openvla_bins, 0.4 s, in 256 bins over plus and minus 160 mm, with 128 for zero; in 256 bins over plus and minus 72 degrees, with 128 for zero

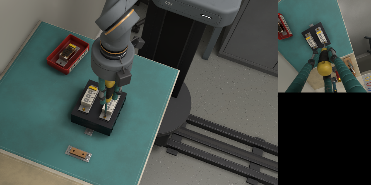R -87 7 1042, -14 54 83, 99 12 9, 28. Base. Camera 1915, 14 -54 -83

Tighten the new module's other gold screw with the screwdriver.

128 127 129 117 171 196 39 128 128 128
